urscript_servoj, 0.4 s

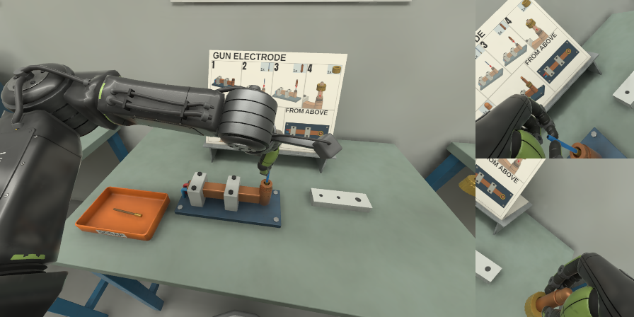R joints 133 87 -96 111 -89 90 -156, 396 -418 1085, 0 0 -100, 100 2 0, 12, tips 15 32 124, 24 60 125, 6 58 125, -10 43 56, -22 41 51. L joints 110 23 -88 120 69 -85 85, 418 -15 1013, 9 -1 -100, -96 25 -9, 0, tips 17 -37 106, 19 -53 108, 6 -45 63, -10 -42 56, -22 -42 51. Torso joints 334. Base. Head 9 41. Camera 105 10 1310, 74 11 -66, 15 -99 0
servoj([2.3249, 1.5098, -1.6817, 1.9347, -1.5557, 1.5635, -2.7291]) # right
rq_move(224) # right
set_thumb([0.015, 0.032, 0.124]) # right
set_index([0.024, 0.060, 0.125]) # right
set_middle([0.006, 0.058, 0.125]) # right
set_ring([-0.010, 0.043, 0.056]) # right
set_little([-0.022, 0.041, 0.051]) # right
servoj([1.9164, 0.3953, -1.5296, 2.0956, 1.1959, -1.4920, 1.4866]) # left
rq_move(255) # left
set_thumb([0.017, -0.037, 0.106]) # left
set_index([0.019, -0.053, 0.108]) # left
set_middle([0.006, -0.045, 0.063]) # left
set_ring([-0.010, -0.042, 0.056]) # left
set_little([-0.022, -0.042, 0.051]) # left
set_torso([0.334])
set_base([0.000, 0.000, 0.0000])
set_head([0.1509, 0.7210])

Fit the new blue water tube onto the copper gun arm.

servoj([2.3261, 1.5084, -1.6804, 1.9335, -1.5548, 1.5655, -2.7288]) # right
rq_move(255) # right
set_thumb([0.016, 0.045, 0.120]) # right
set_index([0.022, 0.049, 0.122]) # right
set_middle([0.007, 0.055, 0.124]) # right
set_ring([-0.011, 0.042, 0.056]) # right
set_little([-0.021, 0.041, 0.051]) # right
servoj([1.8983, 0.3975, -1.5437, 2.1062, 1.1701, -1.4858, 1.4977]) # left
set_thumb([0.018, -0.042, 0.103]) # left
set_index([0.020, -0.047, 0.105]) # left
set_ring([-0.010, -0.042, 0.055]) # left
set_little([-0.021, -0.041, 0.052]) # left
set_base([0.000, 0.000, 0.0002])
set_head([0.1483, 0.7191])
